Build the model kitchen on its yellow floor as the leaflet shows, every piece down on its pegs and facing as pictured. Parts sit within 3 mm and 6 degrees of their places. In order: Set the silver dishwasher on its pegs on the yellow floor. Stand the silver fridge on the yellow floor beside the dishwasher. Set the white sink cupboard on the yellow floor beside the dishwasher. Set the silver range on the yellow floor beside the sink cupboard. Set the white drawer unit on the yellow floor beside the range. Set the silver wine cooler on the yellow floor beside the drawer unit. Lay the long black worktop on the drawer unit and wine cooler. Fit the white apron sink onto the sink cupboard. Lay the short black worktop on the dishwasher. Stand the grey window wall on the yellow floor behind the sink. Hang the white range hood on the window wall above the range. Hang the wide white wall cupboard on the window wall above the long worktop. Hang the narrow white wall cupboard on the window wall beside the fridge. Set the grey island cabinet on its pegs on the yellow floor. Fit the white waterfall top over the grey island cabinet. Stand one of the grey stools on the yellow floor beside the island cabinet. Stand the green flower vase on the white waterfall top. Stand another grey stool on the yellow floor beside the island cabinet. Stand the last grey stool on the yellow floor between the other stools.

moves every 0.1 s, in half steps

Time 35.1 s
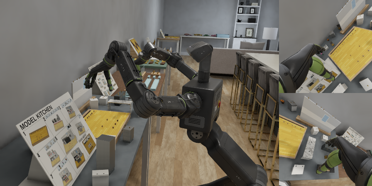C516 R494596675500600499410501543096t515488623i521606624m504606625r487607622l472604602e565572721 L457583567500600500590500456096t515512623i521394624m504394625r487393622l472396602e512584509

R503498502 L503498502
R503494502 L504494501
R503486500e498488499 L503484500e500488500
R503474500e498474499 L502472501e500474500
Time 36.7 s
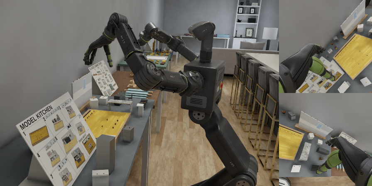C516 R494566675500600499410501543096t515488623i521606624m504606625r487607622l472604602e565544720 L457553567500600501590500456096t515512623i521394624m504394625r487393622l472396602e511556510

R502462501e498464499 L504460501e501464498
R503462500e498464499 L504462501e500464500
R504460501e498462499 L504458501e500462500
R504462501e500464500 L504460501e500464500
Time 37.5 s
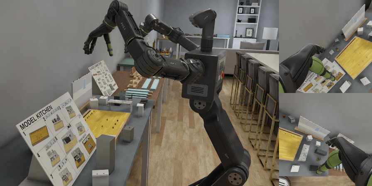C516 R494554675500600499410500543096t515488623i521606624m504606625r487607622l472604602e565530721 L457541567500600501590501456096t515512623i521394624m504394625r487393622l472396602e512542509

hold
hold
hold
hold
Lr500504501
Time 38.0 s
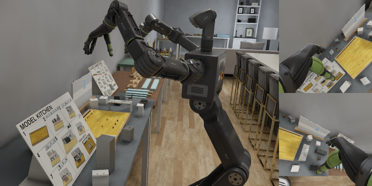C516 R494555675500600499410501543096t515488623i521606624m504606625r487607622l472604602e565530721 L457541567500600501590500456096t515512623i521394624m504394625r487393622l472396602e512542509

Li501500500m501500500r500524499l501512505
Li502500500m502500500r501558481l504543504
Li502500500r502560455l507563481
Lr503539450l506550456
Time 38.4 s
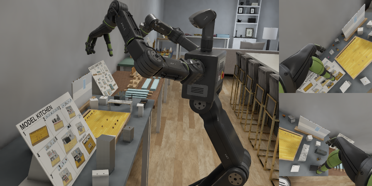C516 R494555675500600499410501543096t515488623i521606624m504606625r487607622l472604602e565530721 L457542567500600501590500456096t515512623i523395624m506394625r488449603l476439605e512542509

Lr501511464l503523458
Lr501501485l500502475
Ll500500494
Lr500500498l501500498
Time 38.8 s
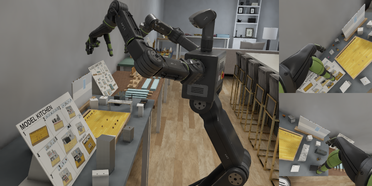C516 R494555675500600499410501543096t515488623i521606624m504606625r487607622l472604602e565530721 L457541567500600501590500456096t515512623i523394624m506394625r490461567l478462562e512542509

Rr500497501 Lr500499499l501500498
Ri501500500m501500500r500476499l501488505 Ll500499497
Ri502500500m502500500r501442481l505457504 Ll500499498
Rr502440455l507437481
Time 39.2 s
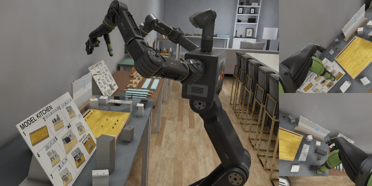C516 R494555675500600499410501543096t515488623i522605624m505606625r487563614l475575609e565530721 L457541567500600501590500456096t515512623i523394624m506394625r490460566l479461560e512542509

Ri502500500r502462451l505450456
Rr502488467l503477458
Rr501499488
Rl500501491
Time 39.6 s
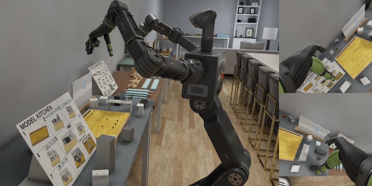C516 R494555675500600499410501543096t515488623i524605624m506606625r490540571l479538564e565530721 L457541567500600501590500456096t515512623i523394624m506394625r490460566l479461560e512542509

Rr500500498l500501496 L502500501500498500500
Rr500500498l500501497 L494508505500494500500
Rr500500496 L480520511500486500500
Rr500500498 L466536518499476502500
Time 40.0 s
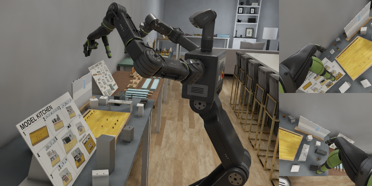C516 R494555675500600499410501543096t515488623i524605624m506606625r490540568l479539560e565530721 L454544568500600501592500461096t515512623i523394624m506394625r490460566l479461560e511543510

Rr500500498 L451550525499466502500
L438564530500458500500
L432568531500454500500
L439564528499458502500
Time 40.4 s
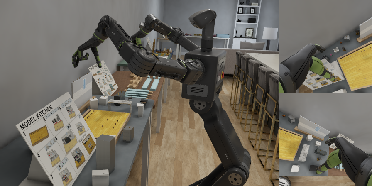C516 R494555675500600499410501543096t515488623i524605624m506606625r490540566l479539560e565530721 L441558574500600500600500490096t515512623i523394624m506394625r490460566l479461560e505543515

L452552523499466502500
R506496499 L468534514499476502500e482496526
R506496499 L482520509499484502500e490494518
hold
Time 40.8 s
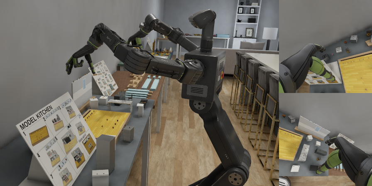C516 R494555675500600499410501543096t515488623i524605624m506606625r490540566l479539560e565530721 L432567578500600499599500511096t515512623i523394624m506394625r490460566l479461560e501543521

L502498501
hold
hold
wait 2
L505494503
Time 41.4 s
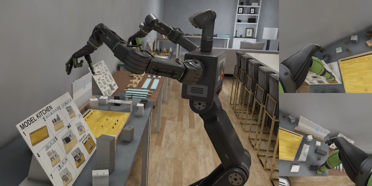C516 R494555675500600499410501543096t515488623i524605624m506606625r490540566l479539560e565530721 L432567578500600499599500511096t515512623i523394624m506394625r490460566l479461560e501543522

L508494503
hold
L504496501
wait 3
R504500498497500500500
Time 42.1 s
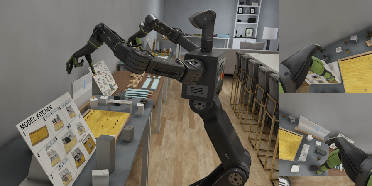C516 R494555675500600499410501543096t515488623i524605624m506606625r490540566l479539560e565530721 L432567578500600499599500510096t515512623i523394624m506394625r490460566l479461560e501542522

R505504493490498500500
R504506488484498501500
R505508482477496501500e506512512
R507510476471496499500e510514514
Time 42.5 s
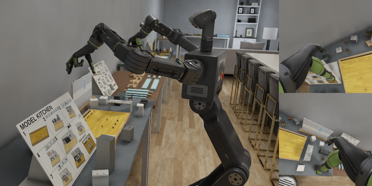C516 R494556671500599488409505541096t515488623i524605624m506606625r490540566l479539560e566532722 L432567578500600499599500510096t515512623i523394624m506394625r490460566l479461560e501542522

R509512470464496499500e510520517
R511508464457496499500e512526521
R513502460450498499500e516528523
R515496457442500499500e519534525
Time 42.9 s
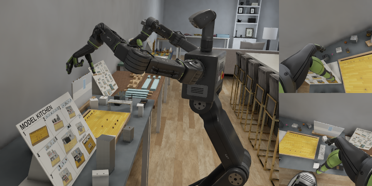C516 R496558662502590457408519535096t515488623i524605624m506606625r490540566l479539560e569537727 L432566578500600499599500510096t515512623i523394624m506394625r490460566l479461560e501542522

R518484457436500497500e522540528
R523472457429502494500e525542527
R524460463422506492500e531544529
R523446474418510489500e535546530
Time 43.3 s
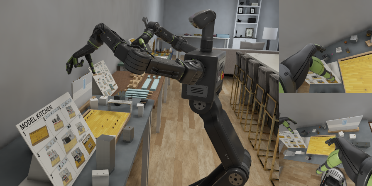C516 R499553652503562422410536525096t515488623i524605624m506606625r490540566l479539560e575546733 L432567578500600499599500510096t515512623i523394624m506394625r490460566l479461560e501543522

R522432489413512488500e539546527
R520422507410514486500e545546526
R515414527404518480500e551546525
R511408551401520477500e554544523
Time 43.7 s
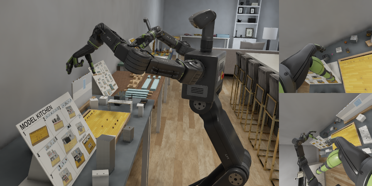C516 R503532652495491401418557499096t515488623i524605624m506606625r490540566l479539560e585555739 L432567578500600499599500510096t515512623i523394624m506394625r490460566l479461560e501543522

R506412575398522475500e556546522
R502422599399524474500e559542517
R498438625396526471500e566536514
R497458644394528470500e568536511
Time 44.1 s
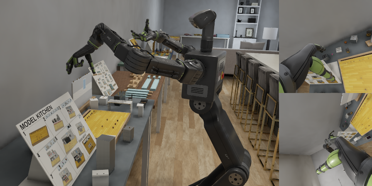C516 R502514671474434430426561471096t515488623i524605624m506606625r490540566l479539560e598563743 L432567578500600499599500510096t515512623i523394624m506394625r490460566l479461560e501543522

R498482657397532470500
R502508665398532468500
R510534668400534469500
R519562665401538467500
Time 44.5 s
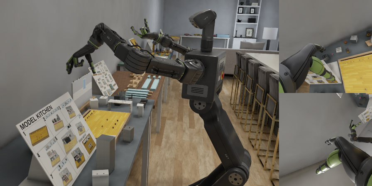C516 R501513709445416503429544445096t515488623i524605624m506606625r490540566l479539560e614568744 L432566578500600499599500510096t515512623i523394624m506394625r490460566l479461560e501542522

R529572647401538470500
R521540600395524483500
R503504548383508497500
R492494514381498503500
